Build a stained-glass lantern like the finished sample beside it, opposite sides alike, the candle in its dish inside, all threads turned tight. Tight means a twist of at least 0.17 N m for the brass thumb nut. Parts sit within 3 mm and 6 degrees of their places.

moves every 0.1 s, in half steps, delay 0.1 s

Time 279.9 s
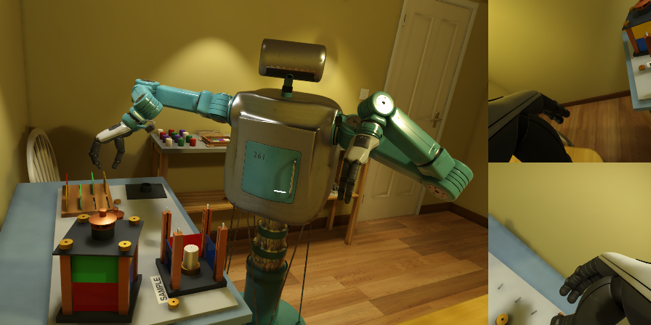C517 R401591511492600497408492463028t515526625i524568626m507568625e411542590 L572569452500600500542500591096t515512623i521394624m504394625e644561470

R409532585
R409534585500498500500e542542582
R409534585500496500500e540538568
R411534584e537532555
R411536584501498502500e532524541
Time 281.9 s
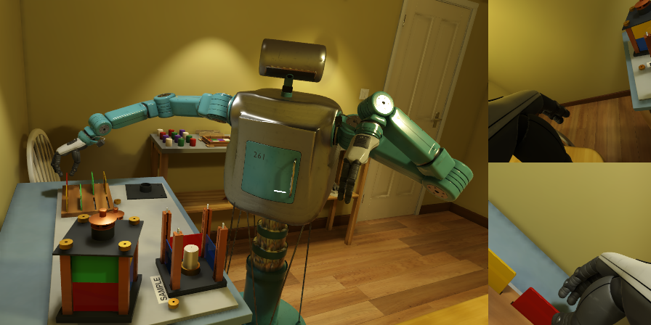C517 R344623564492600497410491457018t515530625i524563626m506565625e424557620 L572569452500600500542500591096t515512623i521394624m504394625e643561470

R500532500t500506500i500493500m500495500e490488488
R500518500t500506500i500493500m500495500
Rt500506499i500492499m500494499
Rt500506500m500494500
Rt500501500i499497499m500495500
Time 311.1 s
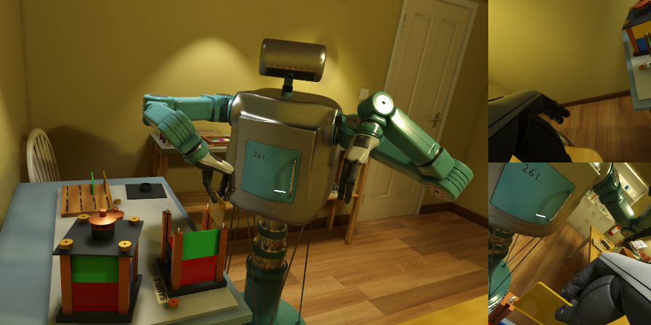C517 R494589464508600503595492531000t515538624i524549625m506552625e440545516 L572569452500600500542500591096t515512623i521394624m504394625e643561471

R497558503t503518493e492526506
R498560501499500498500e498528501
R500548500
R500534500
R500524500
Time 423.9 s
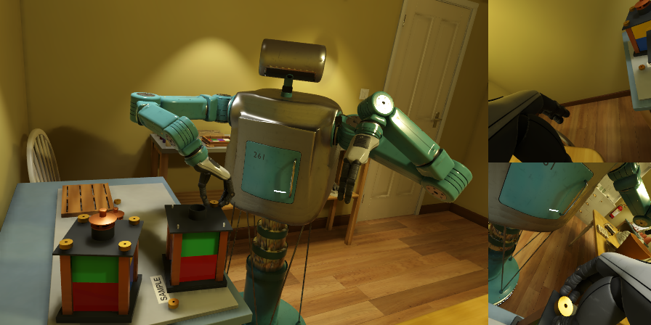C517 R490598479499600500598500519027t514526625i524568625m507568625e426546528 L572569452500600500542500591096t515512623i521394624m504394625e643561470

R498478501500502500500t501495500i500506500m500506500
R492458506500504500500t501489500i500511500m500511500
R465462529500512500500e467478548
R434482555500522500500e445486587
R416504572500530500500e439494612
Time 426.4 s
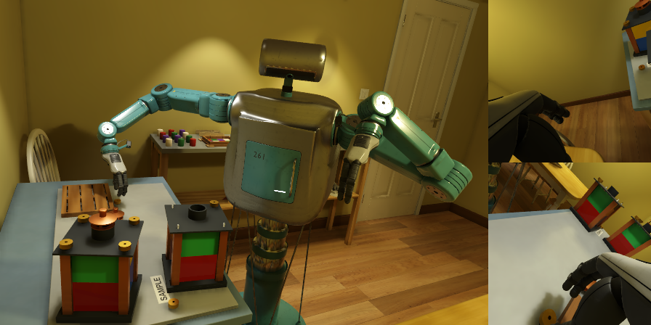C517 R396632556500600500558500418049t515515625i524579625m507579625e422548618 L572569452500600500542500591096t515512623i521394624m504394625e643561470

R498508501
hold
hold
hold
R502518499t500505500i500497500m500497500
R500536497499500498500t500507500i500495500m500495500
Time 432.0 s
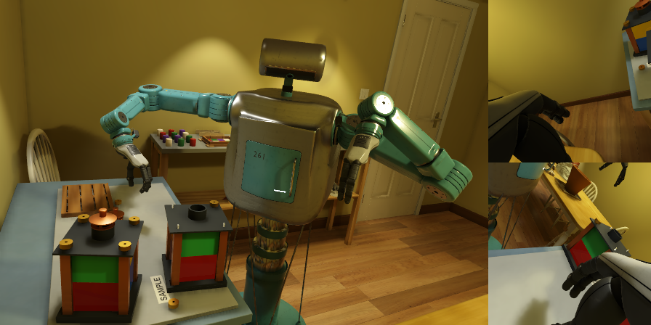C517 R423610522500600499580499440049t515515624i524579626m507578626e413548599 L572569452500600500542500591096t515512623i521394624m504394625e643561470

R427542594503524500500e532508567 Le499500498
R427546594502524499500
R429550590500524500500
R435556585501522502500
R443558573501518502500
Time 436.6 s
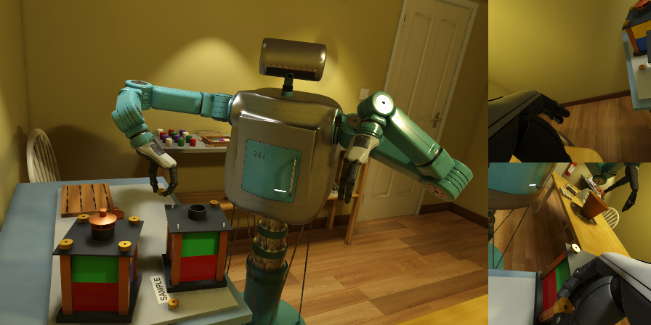C517 R454594481500600501596500472017t515529624i524561625m507562626e413540553 L572569452500600500542500591096t515512623i521394624m504394625e643561471

R537494451498488501500e528494440
R518514475500494500500e516500469
R505516493
hold
hold
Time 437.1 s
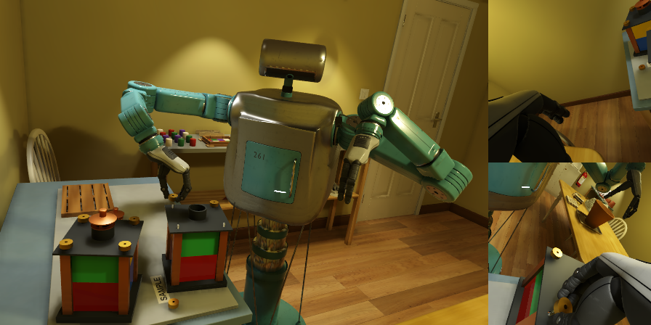C517 R463593470500600501598500483017t515529624i524561625m507562626e420540538 L572569452500600500542500591096t515512623i521394624m504394625e643561470

hold
R499500498
R499504498
R500508500
R500512500
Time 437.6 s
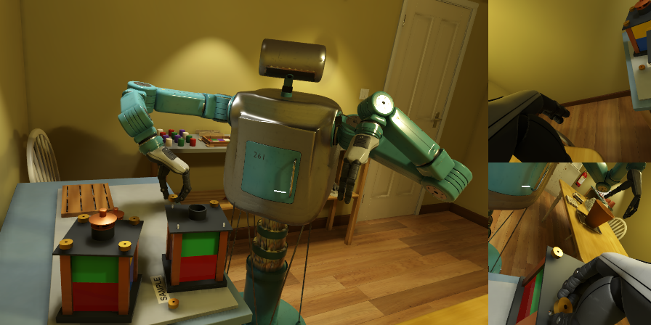C517 R463594470500600500598500482017t515529624i524561625m507562626e420540539 L572569452500600500542500591096t515512623i521394624m504394625e643561470

R500512500
R500510500
R500510500
R500512500
R500510500
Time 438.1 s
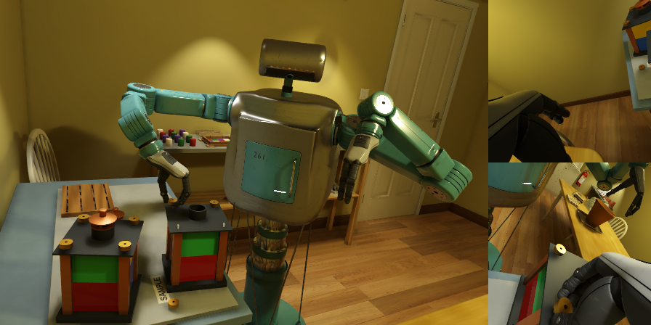C517 R463597470500600500598500482017t515529624i524561625m507562626e420541539 L572569452500600500542500591096t515512623i521394624m504394625e643561470

R500506500
hold
hold
R500502500500516500500
R500502500500536500500
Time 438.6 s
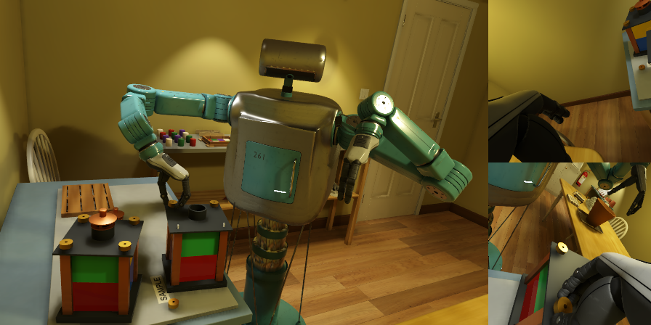C517 R463598470500600500598500481017t515529624i524561625m507561625e420542539 L572569452500600500542500591096t515512623i521394624m504394625e643561470

R499502498498562501500e480478545
R499502498500584503500e482454551
R499502498500586500500
R499502498499574498500e499446527 Le500500500
R500502500499566498500
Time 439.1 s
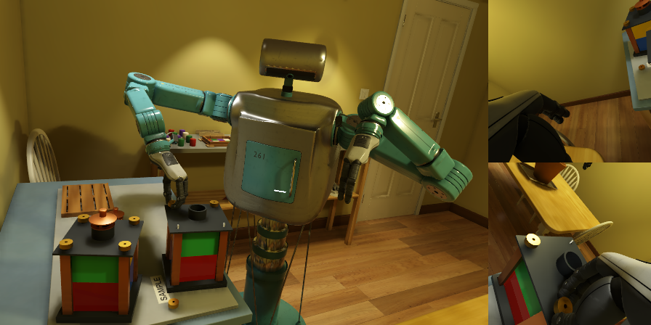C517 R463598470499600500568500427017t515529624i525561625m507561625e416535548 L573569452500600500542500591096t515512623i521394624m504394625e643561470

R501502502502564499500t502511497e508464504
R501502502502566499500e498498504
R500502500502568499500e493528495
R500502500500572500500e496538485 Le500502500
R500502500500586500500
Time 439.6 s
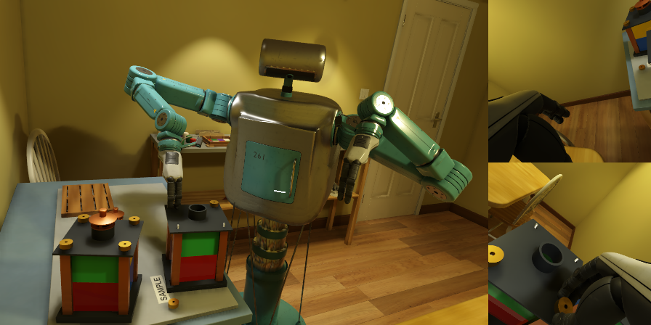C517 R463598470500600500514500401017t514529624i525561625m507562626e416529550 L572569452500600500542500591096t515512623i521394624m504394625e643561470

R500502500500600500500
R500502500500608500500
R500502500501612502500e553496410
R500502500501614502500t504511497m499494497e567486408 Le501498502
R500500500501616502500e574488413
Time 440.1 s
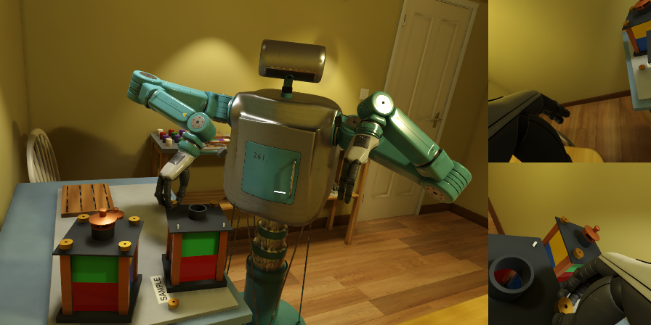C517 R463598470500600500429500430017t514529624i524560625m507562625e423532535 L572569452500600500542500591096t515512623i521394624m504394625e643562470

R501500502501616502500e571498423
R503502500503614500500e576484435 Le499502498
R503502500503614500500e579468445
R503498500500612500500e570478456
R503500500500578500500
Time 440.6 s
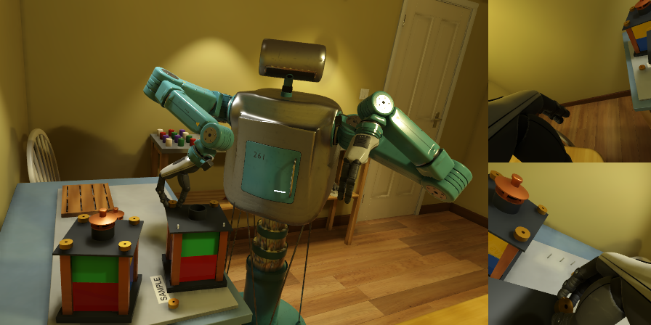C517 R463598470500600499404500527017t516529624i524561625m506561625e443527517 L572569452500600500542500591096t515512623i521394624m504394625e643561470

R502500499502532499500
hold
Rt502511498i498494498
Rt501509498i499495498m500496498
R503502500502488499500t501504499i500498499m500498499
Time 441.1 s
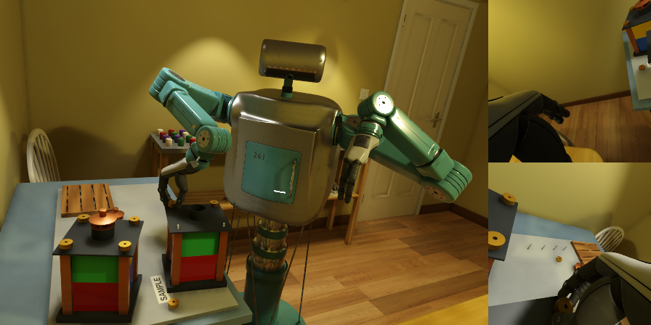C517 R463598470500600500413500549017t516529624i524561625m506561625e448527514 L572569452500600500542500591096t515512623i521394624m504394625e643562470

R503502500502470499500t500500499i501500500m500501500e497488505
R503502500500442500500t500499500i500501500
R502502499500416500500t500498500i500501500m500502500
R500502500500402500500t500497500i499502500m500502500e459472542
R500500500500398500500
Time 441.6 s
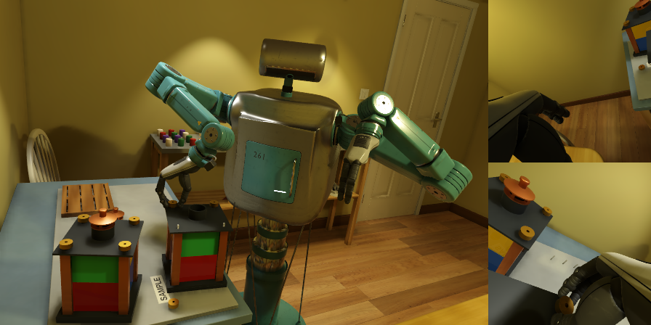C517 R463599470500600500400500501021t516527624i525563626m506564625e444523517 L572569452500600500542500591096t515512623i521394624m504394625e643561470

R501500502500398500500t500499500
R500500500502400499500t500501500e443492563
R500500500502400499500
R500500500500398500500m500501500e440506575
R498500501499398498500i500502500
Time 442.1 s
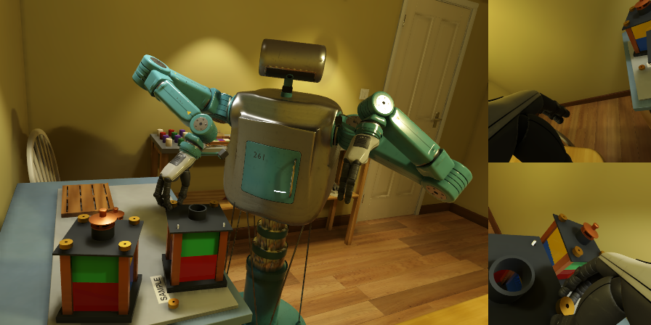C517 R463599470500600501441500420023t516527624i524564626m506565625e430520533 L572569452500600500542500591096t515512623i521394624m504394625e643562470

R498500501499400498500e449530573
R498502501500408500500t499500500
R499500498500420500500
R499498498500428500500
R499498498500432500500m501501500e492514509
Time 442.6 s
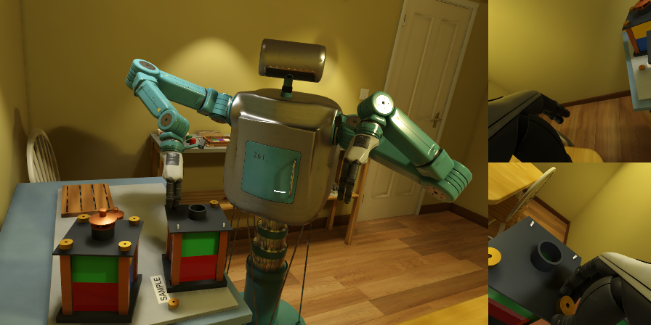C517 R463599470500600500520500402025t515527624i524566626m506566625e418524549 L572569452500600500542500591096t515512623i521394624m504394625e643562470

R500500497500436500500e484546506
R500500497499436498500e481574502
R500502500500426500500e486586493
R498502501500414500500
R500502500500406500500
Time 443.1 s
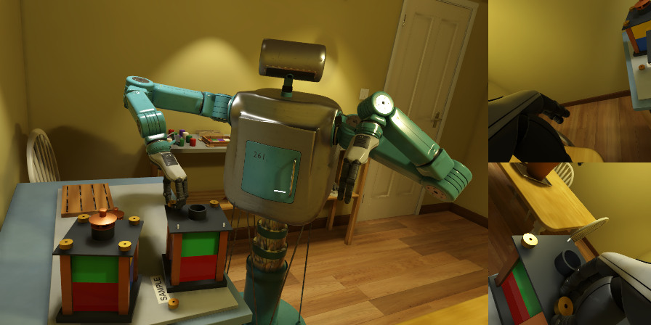C517 R463599470500600500574500433025t515526624i524566626m507567625e415537549 L572569452500600500542500591096t515512623i521394624m504394625e643561470

R502500499500400500500
R503500500500396500500
R501500502500396500500
R500500500498396501500e561504416
R500500500498396501500e568490418
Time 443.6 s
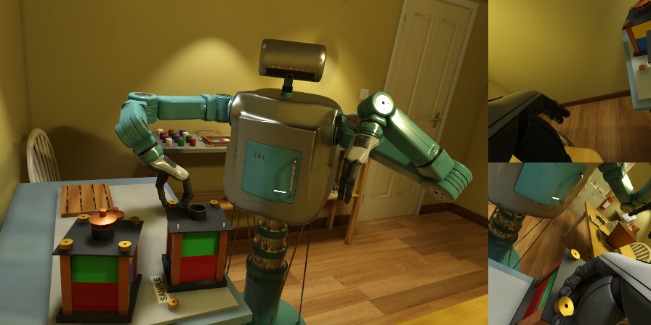C517 R463599470501600500598499519025t515526624i524566626m507567625e424547532 L572569452500600500542500591096t515512623i521394624m504394625e643561470

R500500500500420503500
R499500498500460503500
hold
hold
R500500500
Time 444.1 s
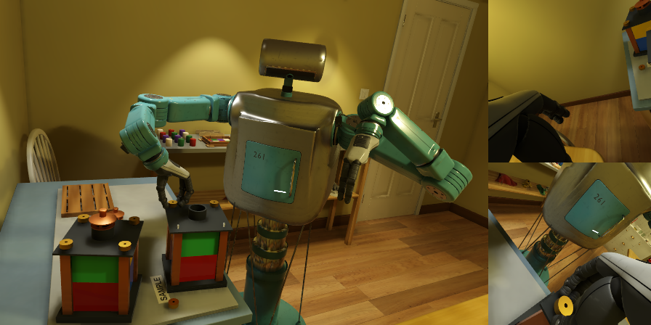C517 R463599470501600500579499561025t515526624i524566626m507567625e434546520 L572569452500600500542500591096t515512623i521394624m504394625e643561470

R502500499501508502500t500504500i500494500m500495500
R500500500501524502500
R498500501500552500500t500504500m500495500e464496535
R498500501498584501500t500502499i499498499m500500499
R498500501498604501500t502506499i499497499m500499499e434492583
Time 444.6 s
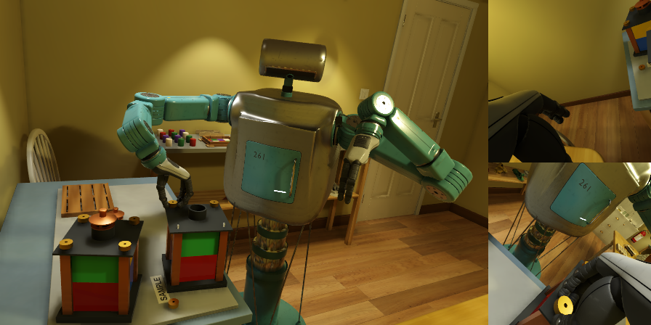C517 R463599470500600500593500538019t514528624i525562626m507563625e431546524 L572569452500600500542500591096t515512623i521394624m504394625e643561470

R500500500499612498500t502510497i499495498m499497498
R500500500499610498500e450480588
R500500500499604498500t502510498i499494499m500495499
R500498500499596498500i499494498e481450555
R500500500499584498500m500496499
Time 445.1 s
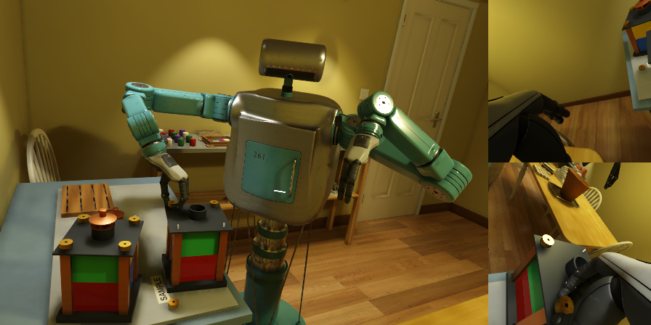C517 R463599470499600500583501444018t514529624i524562626m506562625e416542545 L572569452500600500542500591096t515512623i521394624m504394625e643561470

R500500500500576497500
R501500502502572499500
R501500502502572499500e503484503 Le500500500
R503500500500572500500
R502500499500574500500
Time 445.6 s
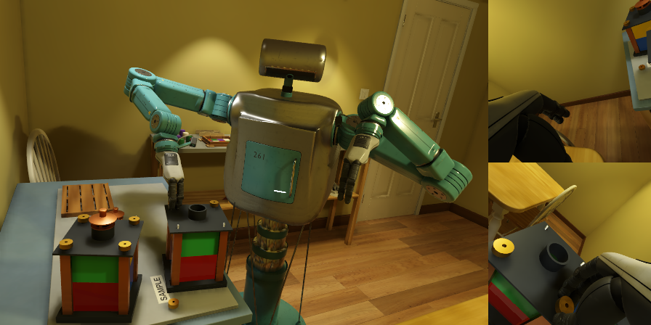C517 R463599470500600501528501404017t514530624i524562625m506563625e416531551 L572569452500600500542500591096t515512623i521394624m504394625e643561470

R502500499500586500500
R502500499500602500500
R502500499500610500500
R502500499500612500500t504509498m500495498e556494410
R502500499501614502500
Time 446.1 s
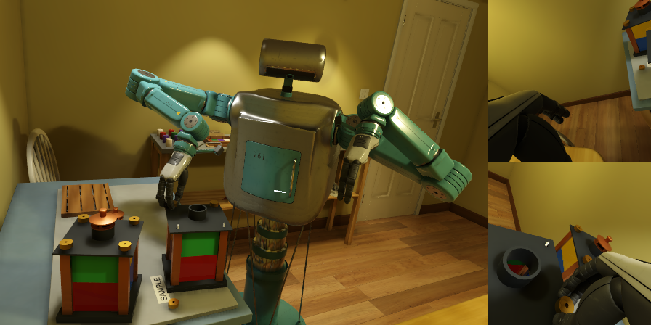C517 R463599470501600500445501416018t514530624i524562625m506563625e421531540 L572569452500600500542500591096t515512623i521394624m504394625e643561470

R502498499501614502500e569500414
R502498499501614502500e570502424
R503500500501614502500e575488433
R503500500503614500500e579468445
R502498499503612500500e573476453
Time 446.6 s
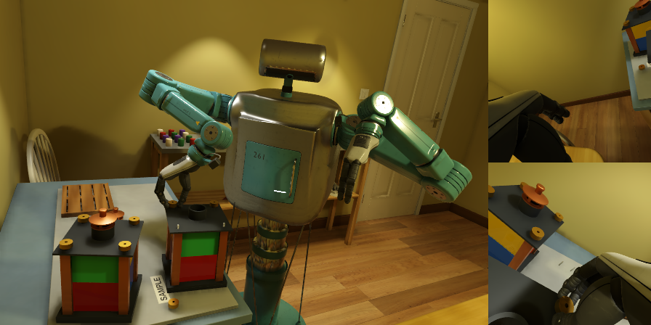C517 R463599470500600499400501505018t515529624i524561625m506562625e438529520 L572569452500600500542500591096t515512623i521394624m504394625e643562470

R503498500501578502500
hold
R502498499502508499500
hold
hold
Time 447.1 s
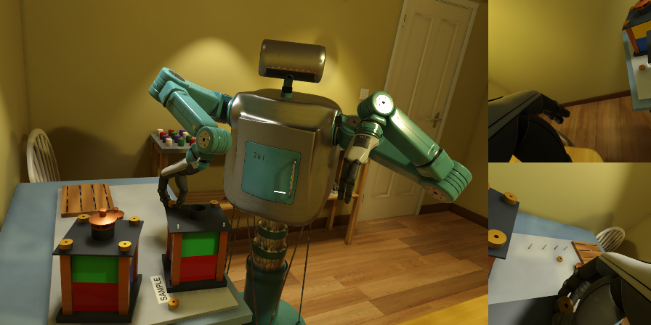C517 R463599470500600500412500548018t515529624i524561625m506562625e448527514 L572569452500600500542500591096t515512623i521394624m504394625e643562470

R502500499502484499500i499496499m500497499
R502500499500464500500t501504499i499498499m500499499e492484509
R500500500500436500500t500499500i500501500m500501500
R499502498500410500500t499498500m500501500
R500502500502398499500t499498500i500502500m500502500e458474543
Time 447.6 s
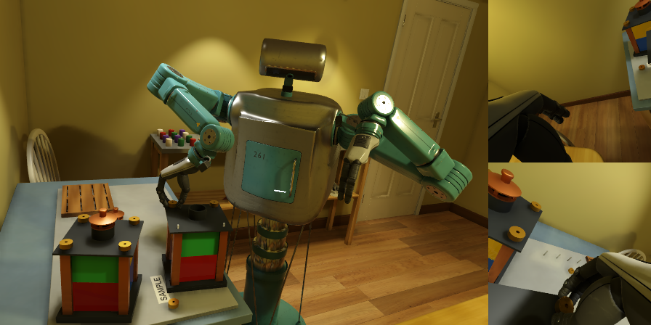C517 R463599470500600500401500515020t516528624i524563625m506563625e446524516 L572569452500600500542500591096t515512623i521394624m504394625e643561470

R501500502502398499500t499498500i500502500m500502500
R501500502500398500500
R500500500500398500500i500502500e441490567
R500500500500398500500t500501500i500502500m500501500
R500500500500398500500
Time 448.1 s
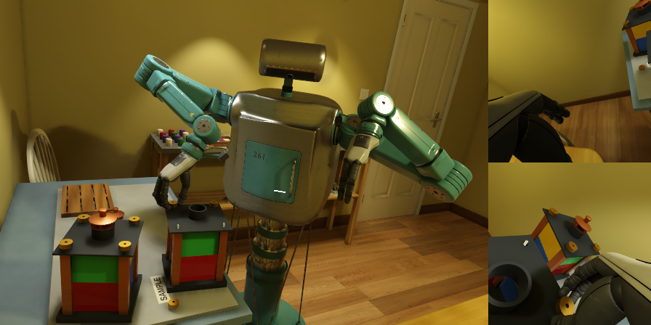C517 R463599470500600500430500428024t515526624i524565625m506566625e432520530 L572569452500600500542500591096t515512623i521394624m504394625e643561470

R500500500500396500500
R498500501499400498500e452530571
R497500500500412497500
R497500500502426499500
R499500498500432500500
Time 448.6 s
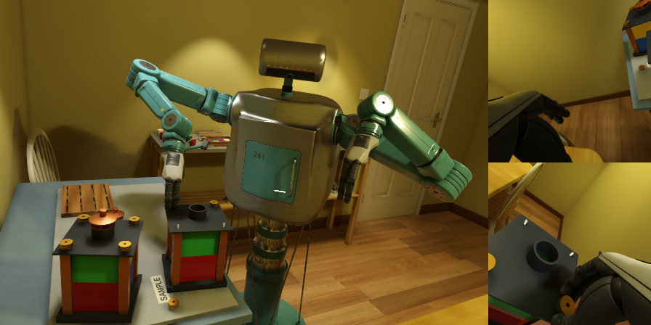C517 R463599471500600501512501401024t515527624i524566625m506566625e419524548 L572569452500600500542500591096t515512623i521394624m504394625e643561470

R499500498500436500500e491522508
R497498497499438498500e481554505
R499500498499436498500e483572501
R500500500498428501500e491580486
R501502502498416501500
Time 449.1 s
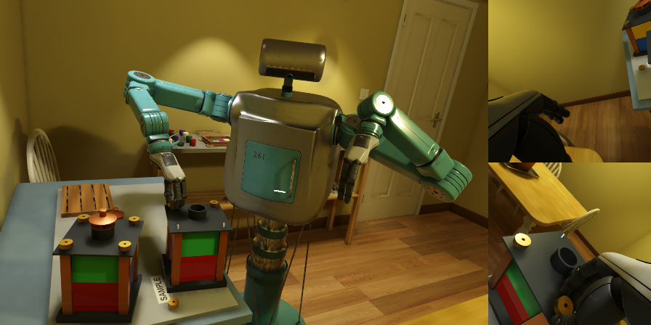C517 R463599470500600500565500424024t515527625i524566625m506566625e415533550 L572569452500600500542500591096t515512623i521394624m504394625e643561470

R500502500500406500500
R502500499500400500500
R502500499500396500500
R500500500500396500500
R500500500498396501500e561500416
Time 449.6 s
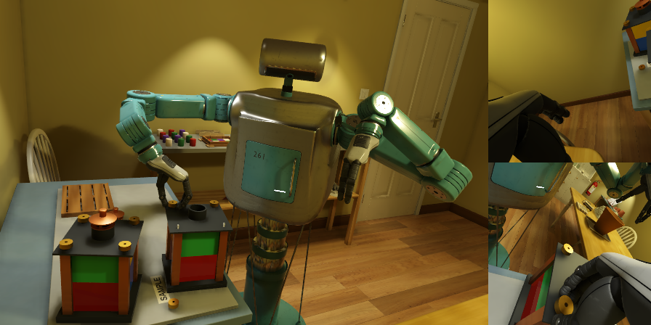C517 R463599470501600500600499503024t515527625i524566625m506566625e421546536 L572569452500600500542500591096t515512623i521394624m504394625e643561470

R500502500500396503500e569486417
R500500500500414503500
R500498500500454503500
hold
hold
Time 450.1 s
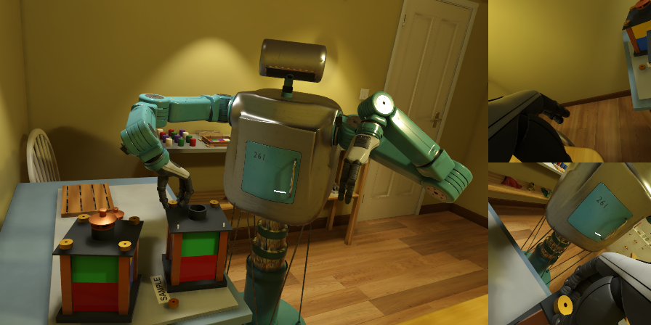C517 R463599470501600500576499565024t515527625i524566625m506566625e435546520 L572569452500600500542500591096t515512623i521394624m504394625e643562470

hold
hold
R500500500501516502500t500503500i499499500m500498500
R500500500500536500500t500506500i499496500m500496500
R499502498500566500500m500496500e456498547
